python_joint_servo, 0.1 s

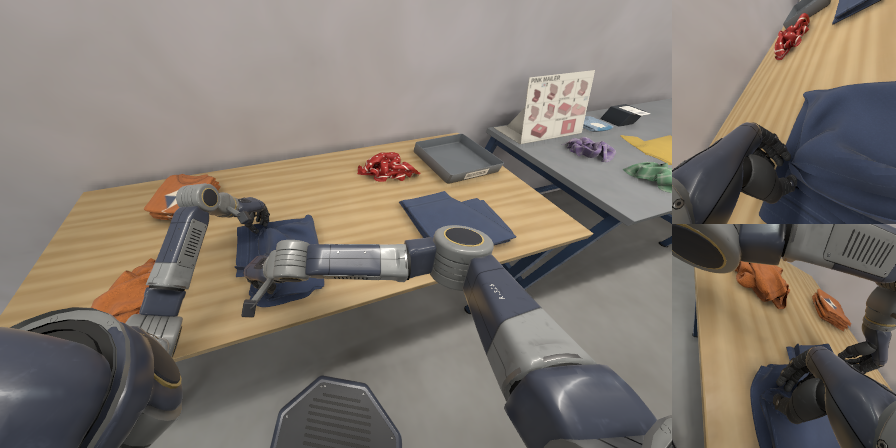R joints -12 70 -92 82 51 -53 33, 345 237 864, 0 0 -100, 36 93 0, 11, tips 15 36 124, 21 62 125, 4 61 125, -13 58 121, -28 59 109. L joints 58 42 -51 83 49 -75 -24, 548 333 867, 0 0 -100, -93 36 0, 21, tips 15 -29 125, 21 -65 126, 4 -65 126, -13 -65 122, -28 -67 109. Torso joints 571. Base. Head 9 49. Camera 111 14 1430, 65 10 -75, 15 -99 0
right.servo_j([-0.204, 1.215, -1.601, 1.434, 0.883, -0.927, 0.576])
right.gripper.move(0.011)
right.move_thumb(0.015, 0.036, 0.124)
right.move_index(0.021, 0.062, 0.125)
right.move_middle(0.004, 0.061, 0.125)
right.move_ring(-0.013, 0.058, 0.121)
right.move_little(-0.028, 0.059, 0.109)
left.servo_j([1.017, 0.733, -0.887, 1.453, 0.847, -1.315, -0.421])
left.gripper.move(0.021)
left.move_thumb(0.015, -0.029, 0.125)
left.move_index(0.021, -0.065, 0.126)
left.move_middle(0.004, -0.065, 0.126)
left.move_ring(-0.013, -0.065, 0.122)
left.move_little(-0.028, -0.067, 0.109)
torso.move(0.571)
base.move(0.000, 0.000, 0.000)
head.move(0.151, 0.851)

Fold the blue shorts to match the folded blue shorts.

right.servo_j([-0.170, 1.254, -1.575, 1.466, 0.936, -0.961, 0.544])
right.gripper.move(0.018)
right.move_thumb(0.015, 0.029, 0.125)
right.move_index(0.021, 0.064, 0.126)
right.move_middle(0.004, 0.064, 0.126)
right.move_ring(-0.013, 0.066, 0.121)
right.move_little(-0.028, 0.067, 0.109)
left.servo_j([1.003, 0.773, -0.902, 1.488, 0.859, -1.344, -0.355])
left.move_thumb(0.015, -0.028, 0.125)
left.move_little(-0.027, -0.067, 0.109)
